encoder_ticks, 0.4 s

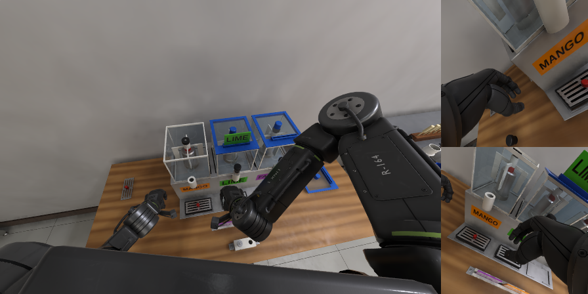R joints 92 10 -134 139 19 -80 143, 301 7 234, -3 20 -98, 98 18 1, 21, tips 12 23 104, 20 56 105, 6 56 105, -8 34 55, -18 33 50. L joints -33 35 -14 134 -13 -67 58, 312 257 142, 4 3 -100, -95 -32 -5, 16, tips 13 -24 105, 20 -54 105, 5 -53 105, -8 -34 56, -18 -33 50. Torso joints 834. Base. Head 5 52. Camera 127 7 771, 62 5 -79, 8 -100 0
3098,2162,520,3630,2268,1133,3679,21,12,23,104,20,56,105,6,56,105,-8,34,55,-18,33,50,1674,2449,1893,3570,1899,1285,2704,16,13,-24,105,20,-54,105,5,-53,105,-8,-34,56,-18,-33,50,834,0,0,2048,2099,2637

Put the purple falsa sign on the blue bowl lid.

2912,2158,406,3494,2077,1132,3710,21,12,23,104,20,56,105,6,56,105,-9,34,55,-18,33,50,1674,2449,1893,3571,1899,1283,2703,16,13,-24,105,20,-53,105,5,-53,105,-8,-33,56,-17,-33,50,833,0,0,2048,2099,2637
